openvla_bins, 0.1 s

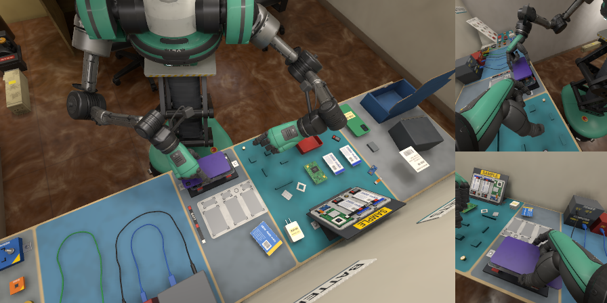R -78 55 747, 35 26 90, 43 80 -41, 47, tips 15 6 125, 14 90 126, 6 45 62, -10 43 56, -22 42 51. L 129 -43 771, -23 13 96, 89 -36 27, 49, tips 15 -3 124, 15 -90 125, 6 -44 74, -10 -40 66, -21 -39 60. Base. Camera 754, 6 -48 -88

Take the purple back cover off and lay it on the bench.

111 135 125 128 128 128 85 127 126 129 128 130 129 128 128 128 128 128 128 128 128 128 128 128 128 128 128 128 128 128 128 128 128 128 128 128 128 128 128 128 128 128 128 128 128 128 128
